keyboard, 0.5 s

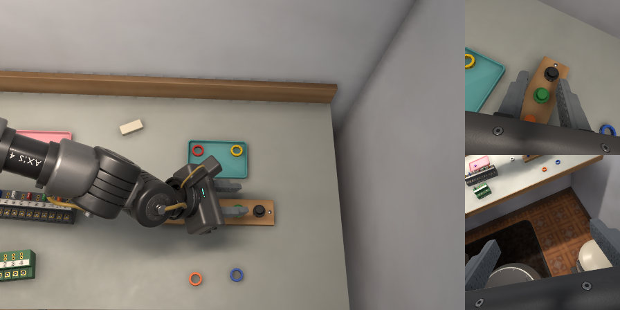R -114 621 -305, 16 63 76, 98 0 -21, 110. L 80 875 299, 74 64 22, 28 1 -96, 35. Camera 944, 8 91 40, 100 -8 0

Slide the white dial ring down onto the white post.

L> a65 r7 w8 i1 q19 l1 z4
